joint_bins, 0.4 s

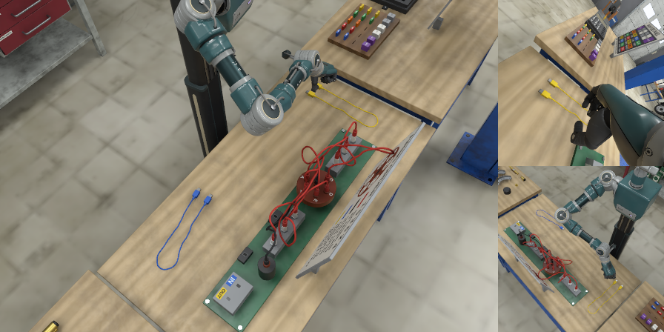R joints 58 23 -101 110 36 -49 19, 360 125 950, 12 -7 -99, 18 98 -4, 17, tips 17 25 106, 17 70 107, 6 43 74, -10 40 66, -22 39 59. Torso joints 887. Base. Camera 721 -949 2181, -29 44 -85, 87 49 -5

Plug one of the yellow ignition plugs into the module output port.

132 116 125 106 202 148 106 45 128 128 128 128 128 128 128 128 128 128 128 128 128 128 128 128 128 128 128
